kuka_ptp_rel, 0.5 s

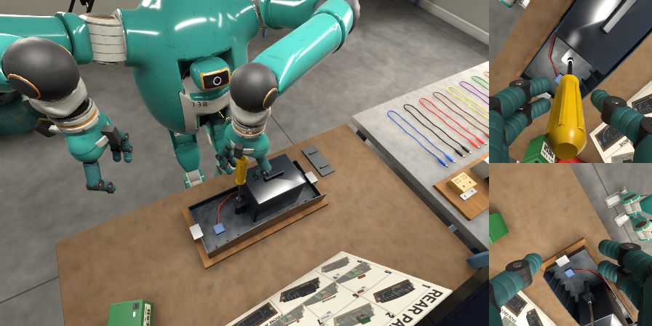R joints 113 91 -84 115 115 -95 -101, 367 -306 308, 0 0 -100, -86 51 0, 55, tips 0 -37 146, 12 35 147, -12 35 147. L joints 117 27 -84 73 -67 87 106, 457 -61 266, 0 -2 -100, 81 59 -1, 39, tips 0 29 146, 12 -27 147, -12 -27 147. Torso joints 485. Base. Camera 706 -221 742, -47 30 -83, 47 88 6

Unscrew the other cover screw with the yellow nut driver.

R: GRIP(55.6)
L: PTP_REL {A1 -3.51, A2 -1.90, A3 6.12, A4 -2.13, A5 -5.04, A6 5.17, A7 -62.58}
L: GRIP(39.1)
